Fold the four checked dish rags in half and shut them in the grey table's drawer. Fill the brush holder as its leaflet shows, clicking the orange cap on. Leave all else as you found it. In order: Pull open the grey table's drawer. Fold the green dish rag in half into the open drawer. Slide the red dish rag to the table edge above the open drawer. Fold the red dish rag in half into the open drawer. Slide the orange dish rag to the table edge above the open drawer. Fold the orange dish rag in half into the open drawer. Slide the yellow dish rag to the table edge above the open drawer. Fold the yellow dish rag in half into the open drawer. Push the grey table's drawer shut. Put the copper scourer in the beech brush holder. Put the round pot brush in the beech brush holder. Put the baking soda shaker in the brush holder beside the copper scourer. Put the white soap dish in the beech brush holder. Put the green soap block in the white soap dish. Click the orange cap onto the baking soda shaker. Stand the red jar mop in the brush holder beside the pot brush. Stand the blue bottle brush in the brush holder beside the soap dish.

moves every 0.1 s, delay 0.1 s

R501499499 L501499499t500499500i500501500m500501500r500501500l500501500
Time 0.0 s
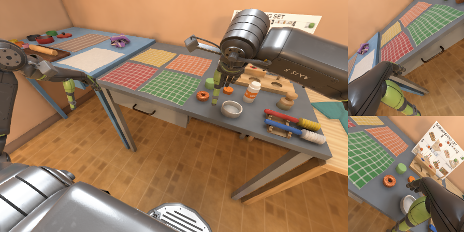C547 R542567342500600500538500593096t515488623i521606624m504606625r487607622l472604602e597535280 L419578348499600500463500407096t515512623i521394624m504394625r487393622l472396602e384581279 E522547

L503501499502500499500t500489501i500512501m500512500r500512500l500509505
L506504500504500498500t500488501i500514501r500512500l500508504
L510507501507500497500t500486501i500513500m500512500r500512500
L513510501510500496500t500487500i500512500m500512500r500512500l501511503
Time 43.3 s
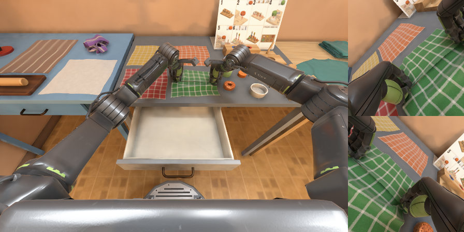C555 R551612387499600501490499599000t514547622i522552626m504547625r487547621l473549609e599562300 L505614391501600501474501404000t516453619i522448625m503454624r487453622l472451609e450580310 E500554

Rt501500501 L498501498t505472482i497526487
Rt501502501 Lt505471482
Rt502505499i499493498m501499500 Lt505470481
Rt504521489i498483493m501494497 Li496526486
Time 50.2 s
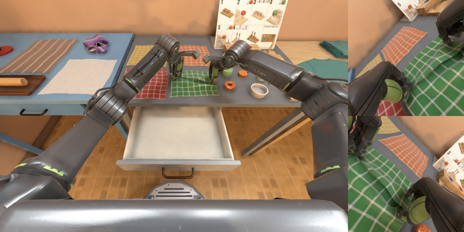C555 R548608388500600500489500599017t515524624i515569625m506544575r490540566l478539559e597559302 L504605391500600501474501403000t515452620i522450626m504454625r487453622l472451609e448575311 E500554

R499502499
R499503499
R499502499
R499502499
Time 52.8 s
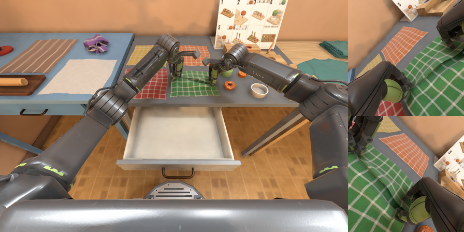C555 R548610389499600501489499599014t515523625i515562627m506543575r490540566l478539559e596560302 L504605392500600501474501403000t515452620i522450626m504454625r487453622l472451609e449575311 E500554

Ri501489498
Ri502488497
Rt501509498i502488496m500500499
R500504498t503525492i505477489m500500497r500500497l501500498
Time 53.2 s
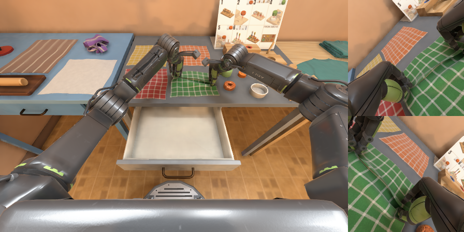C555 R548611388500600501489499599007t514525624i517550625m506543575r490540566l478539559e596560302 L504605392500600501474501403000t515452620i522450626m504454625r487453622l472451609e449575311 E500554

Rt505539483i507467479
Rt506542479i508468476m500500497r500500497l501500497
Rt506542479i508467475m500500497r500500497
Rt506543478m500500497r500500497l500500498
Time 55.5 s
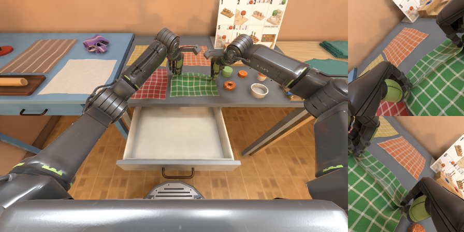C555 R548602388500600500489500599000t514531624i518544623m506545563r490543556l478542551e597557302 L503600391500600500475500403000t515452620i522450626m504454625r487453622l472451609e448573311 E500554

R498479498500499500500 L497485496500499500500
R498479498 L497484496
R498479496500499500500 L497482495
R498478496 L496481495500499500500
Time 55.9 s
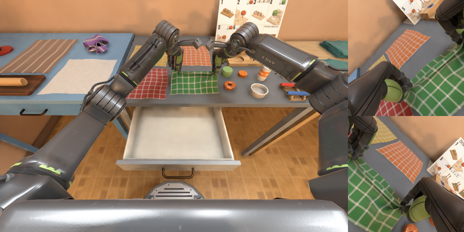C555 R548593387500600500488500599000t514531624i518544623m506545563r490543556l478542551e597553302 L503594390500600500476500403000t515452620i522450626m504454625r487453622l472451609e448571312 E500554

R498478496500499500500 L495480494
R497479495 L495480494
R497479495500499500500 L495478493500499500500
R496480494 L496476493
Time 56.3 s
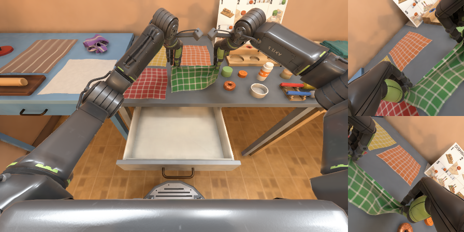C555 R547585385500600500487500599000t514531624i518544623m506545563r490543556l478542551e598549302 L501586388500600500477500403000t515452620i522450626m504454625r487453622l472451609e447568313 E500554

R496481494500499499500 L496477493500499501500
R497483495 L495479493
R497486496500499500500 L496483494
R497489496 L496487495
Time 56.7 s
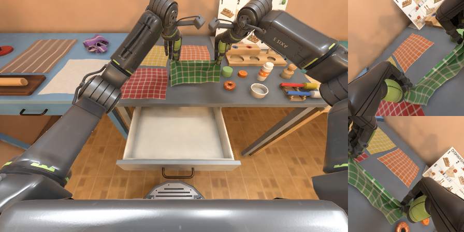C555 R546577384500600500486500599000t514531624i518544623m506545563r490543556l478542551e597546302 L500577385500600500479500402000t515452620i522450626m504454625r487453622l472451609e446564314 E500554

R499494497 L497492497
hold
Ri509463471
hold
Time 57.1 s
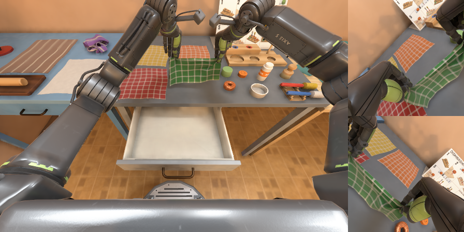C555 R546576383500600500485500599000t514531624i518544623m506545563r490543556l478542551e598545302 L499574384500600500479500402000t515452620i522450626m504454625r487453622l472451609e446563314 E500554

hold
hold
hold
hold
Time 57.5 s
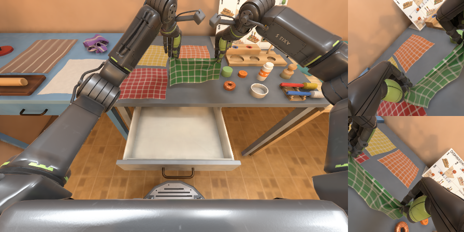C555 R546576383500600500485500599000t514531624i518544623m506545563r490543556l478542551e597545302 L499574384500600500479500402000t515452620i522450626m504454625r487453622l472451609e446563314 E500554

hold
hold
hold
hold
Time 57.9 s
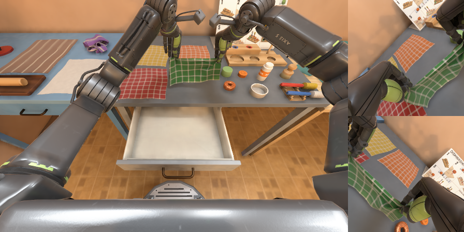C555 R546576383500600500485500599000t514531624i518544623m506545563r490543556l478542551e597545302 L499574384500600500479500402000t515452620i522450626m504454625r487453622l472451609e446563314 E500554

hold
hold
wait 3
R499498498 L498498498
R497498492 L497499492500499500500
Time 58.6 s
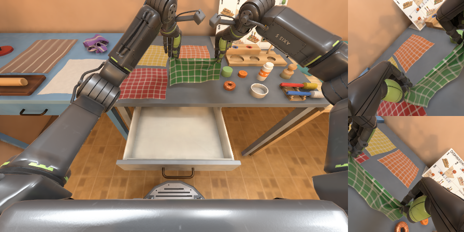C555 R546576383500600500485500599000t514531624i518544623m506545563r490543556l478542551e597545302 L499574384500600500479500402000t515452620i522450626m504454625r487453622l472451609e446563314 E500554

R495499485 L494499485e488505499
R492499478 L492499477e479504499
R490499473500499500500 L490499471e473500499
R489499469 L489500467e469497498
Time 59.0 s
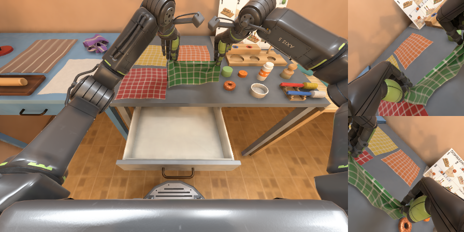C555 R543575376500600501485499599000t514531624i518544623m506545563r490543556l478542551e600545300 L497574377500600501480501402000t515452620i522450626m504454625r487453622l472451609e441564314 E500554

R489499467 L489500466499499500500e470496497
R490500468499499500500 L490501466e476501496
R490500469 L491501468e483504496
R491500472 L491501470
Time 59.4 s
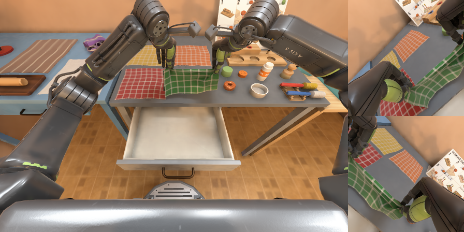C555 R539576363500600501484499599000t514531624i518544623m506545563r490543556l478542551e604545297 L494575364500600501481501402000t515452620i522450626m504454625r487453622l472451609e429564313 E500554

R491500474499499500500 L491502472499499500500
R492500476 L492502475e486501496
R493501478500499500500 L493502478e484494497
R494501482500499500500 L494502481e483491497
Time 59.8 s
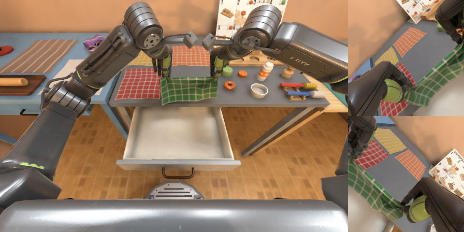C555 R538577352500600500485500599000t514531624i518544623m506545563r490543556l478542551e608546293 L492577353500600500480500402000t515452620i522450626m504454625r487453622l472451609e424567312 E500554

R495501485 L495502484499499500500e487490498
R496501488499499500500 L496502488e490492498
R497502491 L497504491500499500500e492495498
R499504494 L499505494e492497498
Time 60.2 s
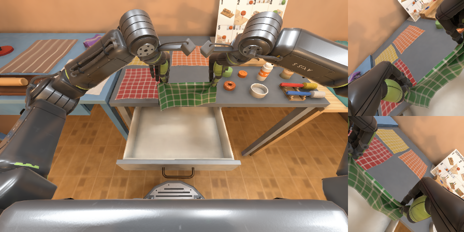C555 R536579346500600500483500598000t514531624i518544623m506545563r490543556l478542551e609547292 L490579346500600500482500402000t515452620i522450626m504454625r487453622l472451609e418564310 E500554

R499508496 L499508496e494499498
R499512497 L500512497e496503498
R500517497 L499517497
R500522497i509463471 L499522497
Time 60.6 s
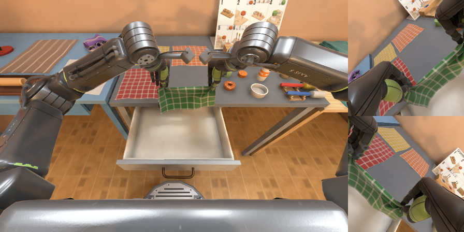C555 R535584345500600500483500598000t514531624i518544623m506545563r490543556l478542551e609549292 L490584345500600500482500402000t515452620i522450626m504454625r487453622l472451609e415564309 E500554

R499524498 L499525498
R499527498 L499528498
R500530498 L499529498
R500530498 L500529498
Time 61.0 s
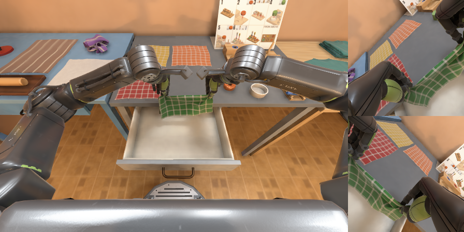C555 R534594345500600499482501598000t514532624i518544623m506545563r490543556l478542551e609552292 L489594345500600500483500401000t515452620i522450626m504454625r487453622l472451609e413568307 E500554

R500527498 L500527498
R500521498 L499521499
R499515499 L499516499
R499508499 L499508499
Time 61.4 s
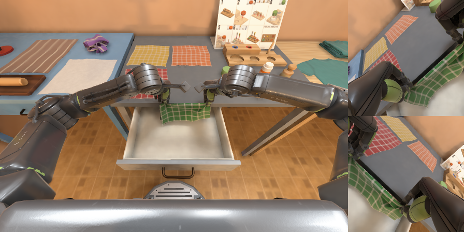C555 R534605345500600499482501598000t514532624i518544623m506545563r490543556l478542551e610557291 L489605345500600500483500401000t515452620i522450626m504454625r487453622l472451609e411575304 E500554

hold
hold
hold
hold
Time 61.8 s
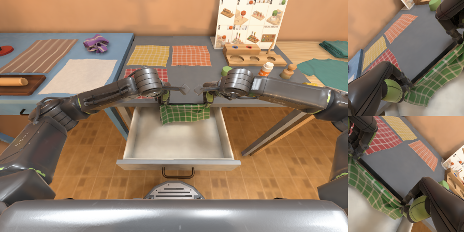C555 R534606345500600500482501598000t514532624i518544623m506545563r490543556l478542551e610559291 L489606345500600500483500401000t515452620i522450626m504454625r487453622l472451609e411576304 E500554

hold
L500499500
hold
L500499499
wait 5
R500502499
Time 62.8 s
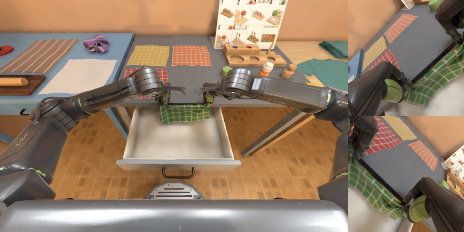C555 R535608344500600500482501598000t514532624i518544623m506545563r490543556l478542551e611560290 L490608344500600500482500402000t515452620i522450626m504454625r487453622l472451609e412578304 E500554

R500504499 L500500499
R500505499 L500501499
R500504499 L499502499
R499504498 L499501498
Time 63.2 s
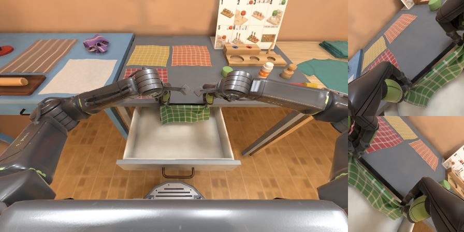C555 R535610344500600499482501598000t514532624i518544623m506545563r490543556l478542551e611561290 L490608344500600500482500402000t515452620i522450626m504454625r487453622l472451609e413578303 E500554

R499505498 L499501498
R499505498
R500505498 L499501499
R500504498 L499501498
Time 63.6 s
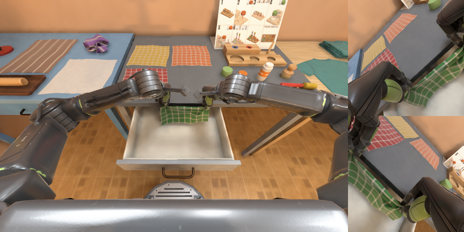C555 R535612344500600499482501598000t514532624i518544623m506545563r490543556l478542551e611562290 L490609344500600500482500402000t515452620i522450626m504454625r487453622l472451609e412579303 E500554

R500504498 L499501497
R499504498i509463471 L499501497
R500505497 L499501498
R500505497 L500501498
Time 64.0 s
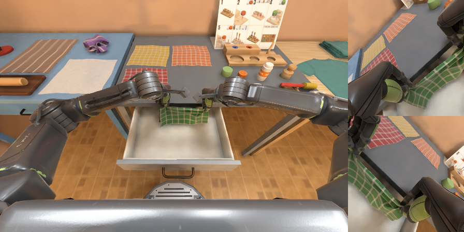C555 R535615343500600499482501598000t514532624i518544623m506545563r490543556l478542551e611563289 L490610343500600500482500402000t515452620i522450626m504454625r487453622l472451609e412579303 E500554

R500504497 L500502497
R500504497501499500500 L499502497
R500504497 L499501497
R499504497 L499501497
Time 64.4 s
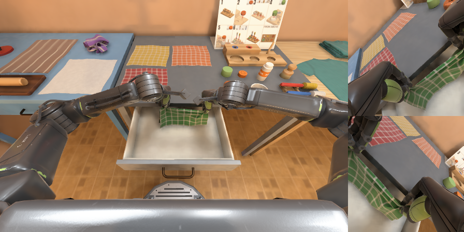C555 R536617342500600500482500598000t514532624i518544623m506545563r490543556l478542551e611565289 L490611343500600500482500402000t515452620i522450626m504454625r487453622l472451609e412580302 E500554

R499504496 L499501496e498498500
R500504496 L499501496
R500504496 L499501496
R500504496 L499502496
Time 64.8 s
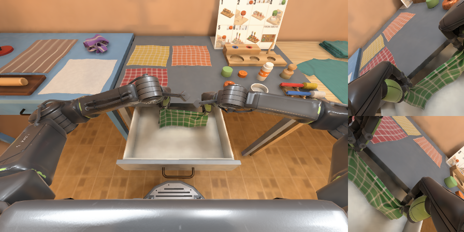C555 R536619341500600500482500598000t514532624i518544623m506545563r490543556l478542551e611566288 L490612341500600500482500402000t515452620i522450626m504454625r487453622l472451609e411579302 E500554

R500504496 L499502496
R500503495 L499502495
R500502495 L499502495
R500502495 L499502494
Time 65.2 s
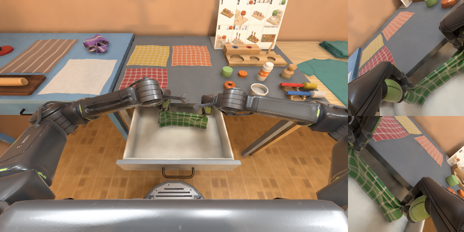C555 R535621340500600500482500598000t514532624i518544623m506545563r490543556l478542551e612567287 L490614340500600500482500402000t515452620i522449626m504454625r487453622l472451609e411580302 E500554

R500502494 L499502494
R500502493 L499501494
R500501494 L499501494
R500500494 L499501494
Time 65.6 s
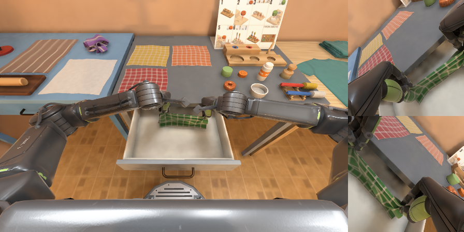C555 R536622337500600500482500598000t514532624i518544623m506545563r490543556l478542551e612567287 L490615338500600500482500402000t515452620i522449626m504454625r487453622l472451609e411581301 E500554

R500500494 L499501494
R500500494 L499501494
R500500494 L500501494
R500500493 L500501493
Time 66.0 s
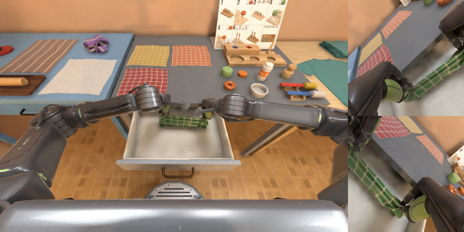C555 R536623335500600500482500598000t514532624i518544623m506545563r490543556l478542551e613568286 L490616335500600500482500402000t515452620i522449626m504454625r487453622l472451609e410582301 E500554

R500501493 L499501493
R500501494 L499501494
R499501494 L499501494
R499501494 L500501494
